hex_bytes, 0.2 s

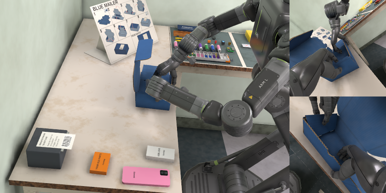R 172 855 1398, 8 100 2, -96 9 -26, 55, tips 16 13 124, 20 88 124, 4 79 125, -12 79 121, -27 81 109. L 125 815 1239, 1 94 33, -4 33 -94, 2, tips 16 -38 123, 16 -66 125, 6 -45 63, -10 -43 56, -22 -42 51. Base. Camera 1694, 5 55 83, 100 -9 0

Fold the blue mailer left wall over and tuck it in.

8037FC7FE8008008006F080080080080080080080080080080080080080080080080182C861800800800FF580380E809800800800800800800800800800800800800800800800
